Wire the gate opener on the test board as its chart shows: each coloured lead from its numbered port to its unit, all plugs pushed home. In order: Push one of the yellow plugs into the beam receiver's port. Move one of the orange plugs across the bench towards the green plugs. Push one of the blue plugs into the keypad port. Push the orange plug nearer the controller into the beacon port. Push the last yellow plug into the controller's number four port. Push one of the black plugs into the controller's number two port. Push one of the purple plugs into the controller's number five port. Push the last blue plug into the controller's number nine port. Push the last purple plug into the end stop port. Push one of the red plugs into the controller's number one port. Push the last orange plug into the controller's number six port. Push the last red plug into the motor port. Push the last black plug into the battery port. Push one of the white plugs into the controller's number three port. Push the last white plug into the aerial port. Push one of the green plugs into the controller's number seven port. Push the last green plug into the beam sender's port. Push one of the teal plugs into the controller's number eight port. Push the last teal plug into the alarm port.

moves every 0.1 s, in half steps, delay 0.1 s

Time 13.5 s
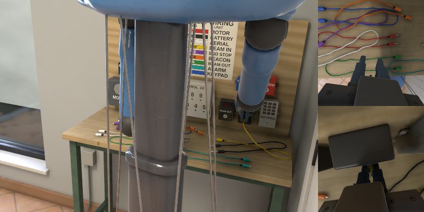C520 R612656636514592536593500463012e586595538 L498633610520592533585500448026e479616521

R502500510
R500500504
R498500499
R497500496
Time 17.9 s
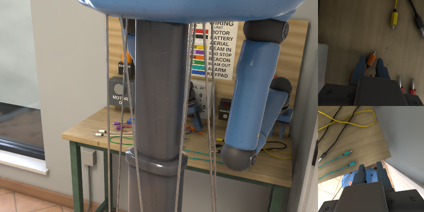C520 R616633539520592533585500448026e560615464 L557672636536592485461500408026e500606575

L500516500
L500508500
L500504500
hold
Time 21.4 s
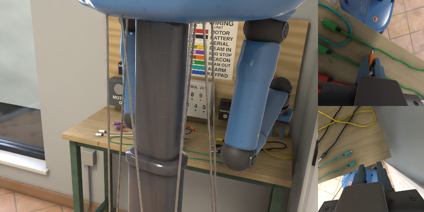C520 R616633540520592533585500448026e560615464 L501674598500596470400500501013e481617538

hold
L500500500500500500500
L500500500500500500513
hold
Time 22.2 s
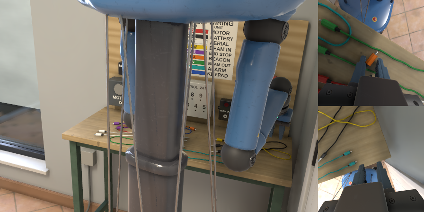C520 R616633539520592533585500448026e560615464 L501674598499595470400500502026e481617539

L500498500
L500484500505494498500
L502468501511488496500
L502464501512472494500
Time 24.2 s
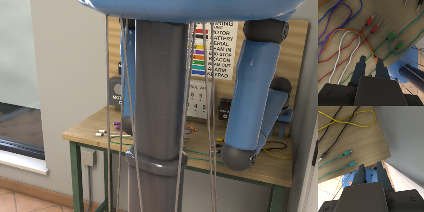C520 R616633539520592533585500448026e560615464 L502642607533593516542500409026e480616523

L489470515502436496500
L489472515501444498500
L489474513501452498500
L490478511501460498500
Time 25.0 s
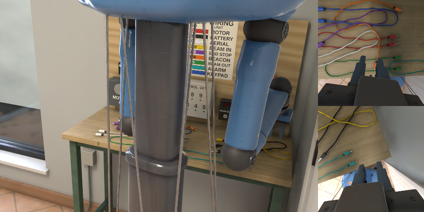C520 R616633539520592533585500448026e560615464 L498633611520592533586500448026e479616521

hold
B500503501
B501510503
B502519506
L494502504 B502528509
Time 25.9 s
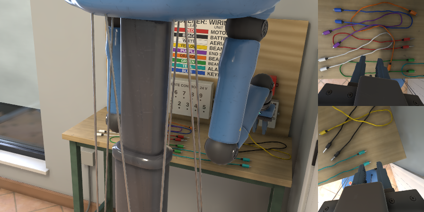C520 R598633555518592534587501451026e543615479 L477633621519592534588500452026e459616532

B503554518
B504556519
B504557519
B504557518
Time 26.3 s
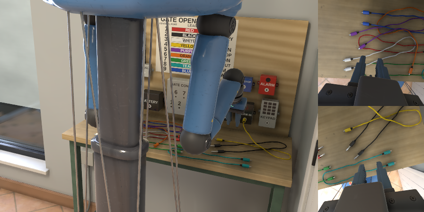C520 R575633573516592535590501456026e523615495 L450633632517592535590500457026e437616543

B503555517
B503551517
B503546515
B503541513
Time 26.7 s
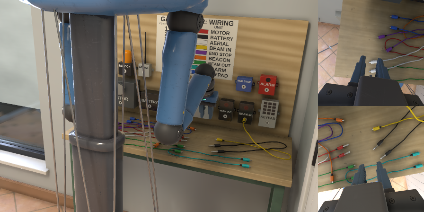C520 R550633590515592536592500461026e504615508 L423633642515592535592499461026e416616551

B503534511
B502527509
B501519506
B501510504
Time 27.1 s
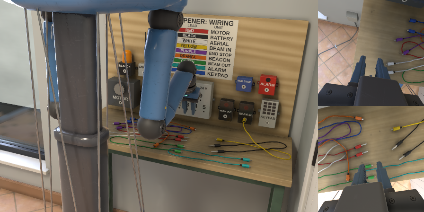C520 R536633599514592536593500464026e494615515 L406633648514592536593499464026e404616556

hold
hold
hold
hold
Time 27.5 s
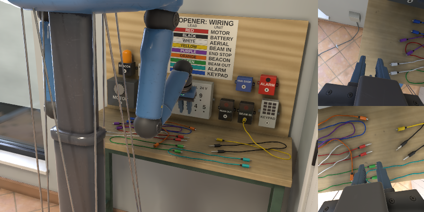C520 R535633600513592536593500465026e493615515 L405633648514592536594500465026e403616556

hold
hold
hold
hold
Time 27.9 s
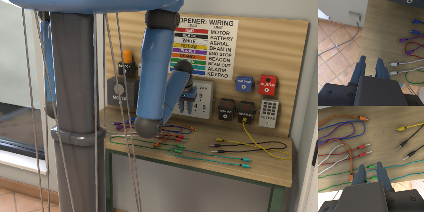C520 R534633600513592536594500465026e493615516 L405633648514592536594500465026e403616556

hold
R484502515500500500486
R461506535
R443508550503500499500
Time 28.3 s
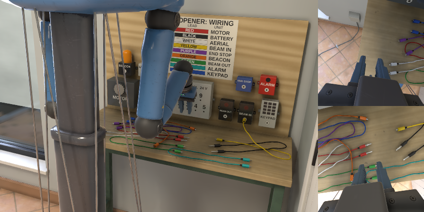C520 R532633602513592536593500464026e496615516 L405633648514592536594500465026e403616556

R431510560
R422512569503500499500
R419514576504500500500
R417516580
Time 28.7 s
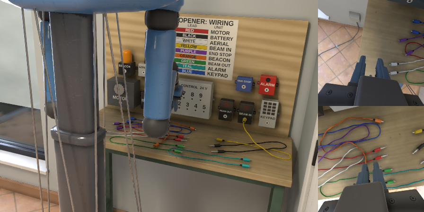C520 R516636616515591538593500464012e502617523 L405633648514592536594500465026e403616556

R415518579504500500500
R415520579
R416522582504498500500
R420524584504498500500
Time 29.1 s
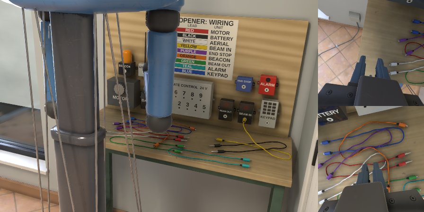C520 R498640634516590540593500464012e501617539 L405633648514592536594500465026e403616556

R424526584504500500500
R428530585504500500500
R432534587504500500500
R437540585504500500500
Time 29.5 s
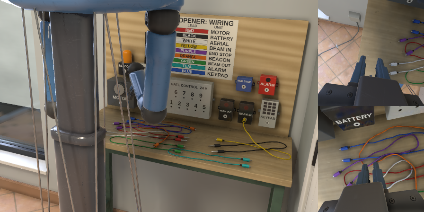C520 R482647652517589543593500464012e495614556 L405633648514592536594500465026e403616556

R448542581
R465544572
R480544561503498499500
R494540546
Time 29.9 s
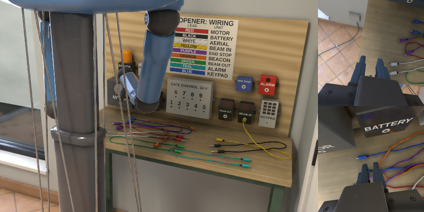C520 R471657669517588544593500464012e489608570 L405633648514592536594500465026e403616556

R502532532502500501500
R506518516
R505506504
R502500501
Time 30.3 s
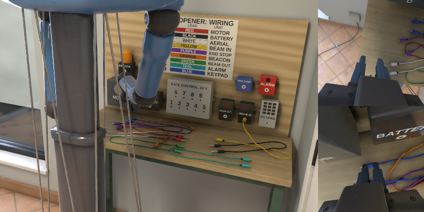C520 R471662675517588545593500464012e488606574 L405633648514592536594500465026e403616556

hold
R502502501
R503512508500496500500
R506522516500492500500
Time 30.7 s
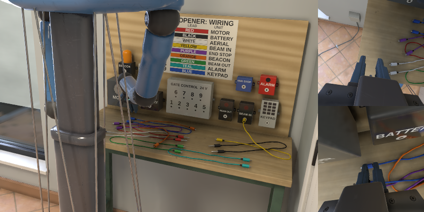C520 R471664676517588545594500465012e488606574 L405633648514592536594500465026e403616556

R507530519
R507536519
R505534518
R506526516
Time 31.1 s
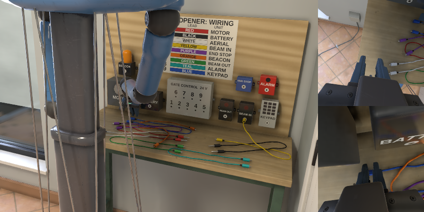C520 R473671680516588545595500467012e488603579 L405633648514592536594500465026e403616556

R504520511
R502512505
R499506497
R497500492
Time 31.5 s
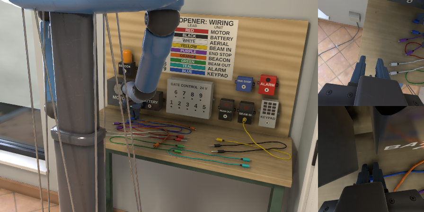C520 R473674681516588546594500467012e487602581 L405633648514592536594500465026e403616556

R494500484
R492500479
R493500481
R494498488
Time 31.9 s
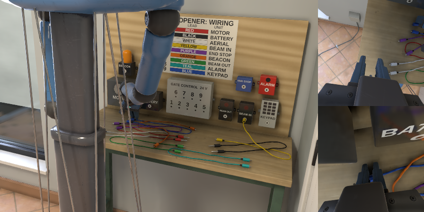C520 R472674678516588546595500467012e488604577 L405633648514592536594500465026e403616556

R497496496
R501488503
R502476505
R501470503500498500514
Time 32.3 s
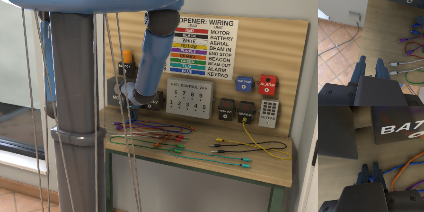C520 R472671678516588546595500467012e488605577 L405633648514592536594500465026e403616556

R498476499499486502500
R497488496497472501500
R497494496497460501500
R495494496497452501500
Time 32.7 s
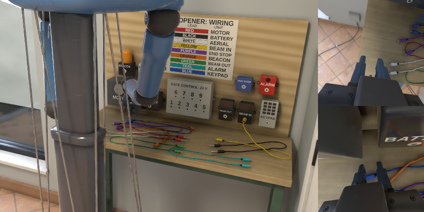C520 R471668677506588546599500486026e491607574 L405633648514592536594500465026e403616556

R494494495496444500500
R492494494494438499500
R492494494494434499500
R493492492496434498500
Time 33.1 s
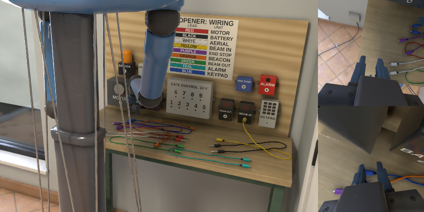C520 R470667676486590541595501532026e494607574 L405633648514592536594500465026e403616556

R494494490496436498500
R494494490496440498500
R495492491497448496500
R497494492497456496500
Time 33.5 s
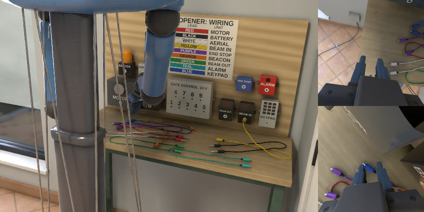C520 R468665674472591529572500570026e496605578 L405633648514592536594500465026e403616556

R496496494496464498500
R496496494498472499500
hold
R501498498500496500500
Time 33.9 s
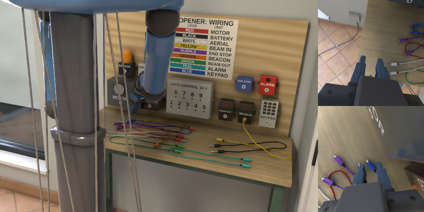C520 R468665673467592522556501583026e497603581 L405633648514592536594500465026e403616556

hold
hold
R500504500500492500500
R502510501501484498500
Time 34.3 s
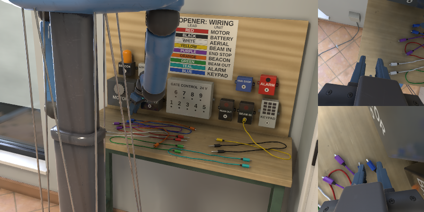C520 R468665673467592520553501585026e497603582 L405633648514592536594500465026e403616556

R503512499501478498500
R502516496500478500500
R503522499500482500500
R501530498500486500500
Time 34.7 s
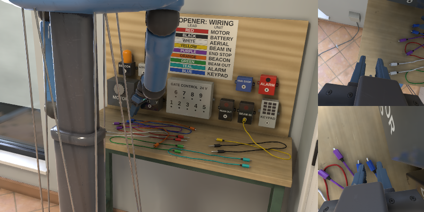C520 R468669673464592515540500592026e497601585 L405633648514592536594500465026e403616556

R501530498
R501524498
R500516500
R500508500
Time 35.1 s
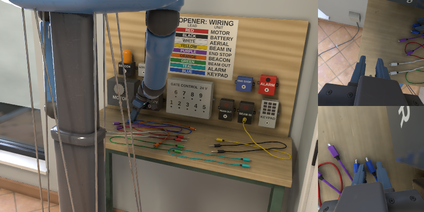C520 R468674672464592514537500593026e497599587 L405633648514592536594500465026e403616556

R500502500
hold
R500500500500500500473
hold
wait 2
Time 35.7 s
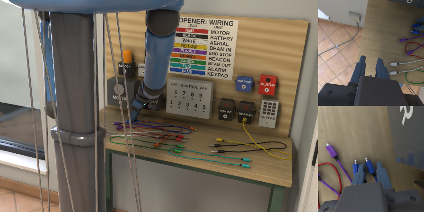C520 R468675673464592514537500593014e497599587 L405633648514592536594500465026e403616556

hold
hold
hold
hold
R496478485
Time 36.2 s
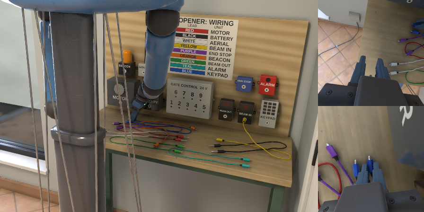C520 R468675673464592514537500593013e497599587 L405633648514592536594500465026e403616556

R495456469500502500500
R497440454500506500500
R504430442500512500500
R515428427500516500500
